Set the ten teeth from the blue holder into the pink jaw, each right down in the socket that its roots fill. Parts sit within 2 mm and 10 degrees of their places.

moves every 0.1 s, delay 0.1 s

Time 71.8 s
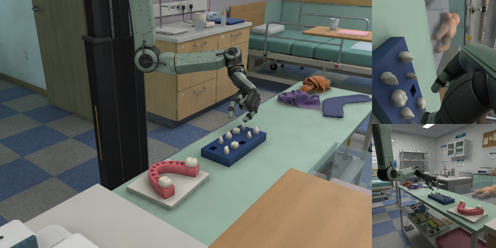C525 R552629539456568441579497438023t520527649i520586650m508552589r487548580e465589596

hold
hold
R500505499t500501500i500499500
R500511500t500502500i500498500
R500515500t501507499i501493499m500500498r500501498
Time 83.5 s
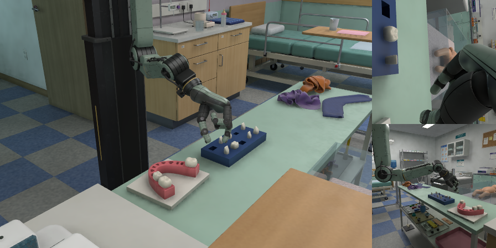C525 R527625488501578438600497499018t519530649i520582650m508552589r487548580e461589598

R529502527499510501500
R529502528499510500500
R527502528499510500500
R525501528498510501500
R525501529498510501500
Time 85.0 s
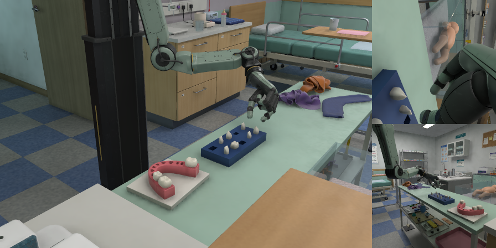C525 R569628539457567440579497439018t519530649i520582650m508552589r487548580e483587595

R501503502500501500500
hold
hold
R500506500
R500512500
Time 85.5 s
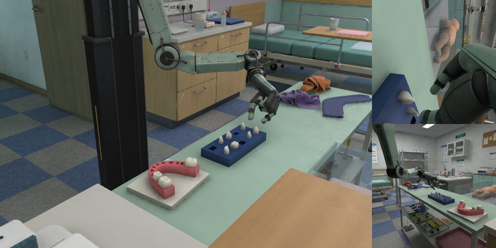C525 R570631542454566441577496436018t519530649i520582650m508552589r487548580e486586596

R500516500
R500517500
R500516500
R500513500
R499509500
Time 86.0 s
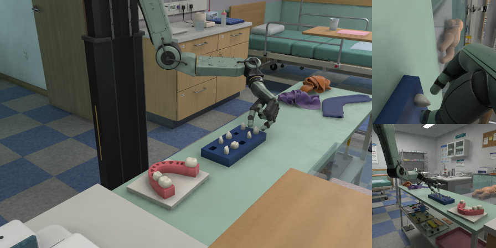C525 R570640542454566441577496436018t519530649i520582650m508552589r487548580e487586596

R499506500
R500504500
hold
hold
Rt501501500
hold
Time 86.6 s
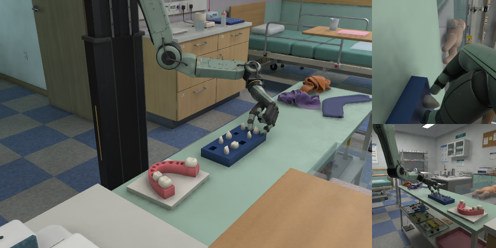C525 R570643542454566441577496436017t519530649i520582650m508552589r487548580e487586595

hold
Rt501504500i500496500
Rt501505500i501495500
Rt501505500i501495500
Rt501505500i501495500
Rt500504500i500495500
Rt500505500i500495500
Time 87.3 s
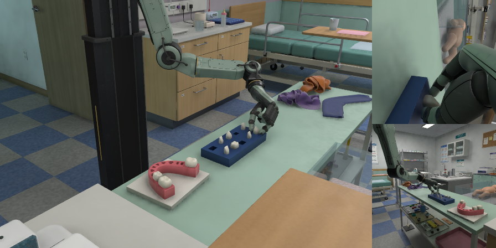C525 R570643542454566441577496436008t519536649i521575650m508552589r487548580e487586595

Rt500505500i500495500
Rt501502499i501497499
Rt501506498i501494498m500500497r500500497
Rm500500496r500500496
Rt501508498i501493498m500500496
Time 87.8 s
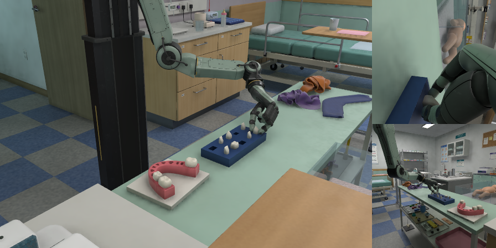C525 R570643542454566441577496436005t519538649i521572650m508552587r487548578e487586595

Rm500500496r500500497
Rm500500496r500500497
Rm500500496r500500497
Rm500500496r500501497
R500499500
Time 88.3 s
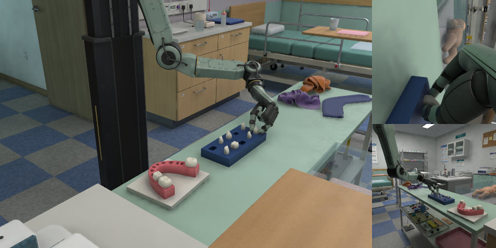C525 R570643542454566441577496436005t519539649i521572650m508553581r487549573e487586595

R500497500t501506499m500501498r500501498
R500492500i501494499r500501498
R500487500r500501499
R500484500m500500501
R500482500r500500501
